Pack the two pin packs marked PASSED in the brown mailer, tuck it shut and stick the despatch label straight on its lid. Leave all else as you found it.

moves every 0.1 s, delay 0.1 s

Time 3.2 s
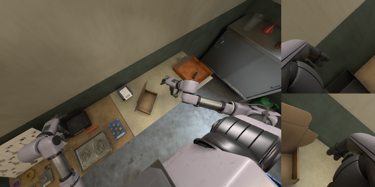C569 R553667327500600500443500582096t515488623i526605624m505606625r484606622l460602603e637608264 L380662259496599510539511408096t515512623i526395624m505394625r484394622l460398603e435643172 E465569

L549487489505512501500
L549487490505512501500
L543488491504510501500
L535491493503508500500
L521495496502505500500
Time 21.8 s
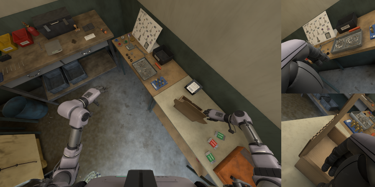C569 R646702272500600500417500556020t515529624i522564625m505564625r488565622l468566609e634612203 L440654302509598519458520411096t515512623i526395624m505394625r484394622l460398603e415643196 E500569

B513484432
B513484430
B513483429
B512484433
B511487442
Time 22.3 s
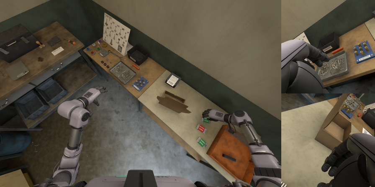C568 R641703272500600500418500558020t515529624i522564625m505564625r488565622l468566609e627613204 L436655308509598518456520413096t515512623i526395624m505394625r484394622l460398603e408644202 E500569

B508490455
B506493469
B503497484
hold
hold
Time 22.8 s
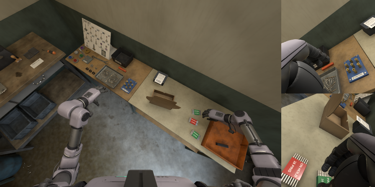C569 R637706273500600500417500556020t515529624i522564625m505564625r488565622l468566609e625617202 L430659303509598519458520411096t515512623i526395624m505394625r484394622l460398603e406648200 E500569

hold
hold
hold
R498501495500495500500i500501500m500501500r500501500l500501500
R496502491500489500500t500496500i500504500m500504500r500504500l499504500
